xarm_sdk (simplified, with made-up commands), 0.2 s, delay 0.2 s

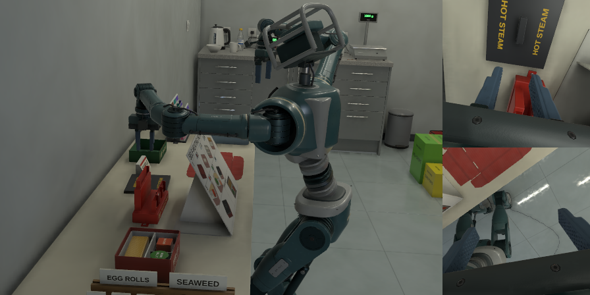R 286 -303 394, 0 0 -100, 0 -100 0, 110. L 574 148 171, 0 0 -100, -94 -35 0, 38. Base. Camera -429 1726 774, 38 -87 -31, -91 -41 4
right.set_servo_cartesian([286.0, -303.2, 394.1, 179.9, 0.0, -0.1])
right.set_gripper_position(850)
left.set_servo_cartesian([573.8, 147.5, 171.0, 179.9, 0.1, -69.6])
left.set_gripper_position(294)
base.move(0.0, 0.0, 0.0)

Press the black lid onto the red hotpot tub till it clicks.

right.set_servo_cartesian([285.9, -303.2, 394.2, 180.0, 0.0, -0.1])
left.set_servo_cartesian([588.0, 107.1, 157.8, 180.0, 0.0, -66.1])
base.move(-0.1, 0.1, 0.0)
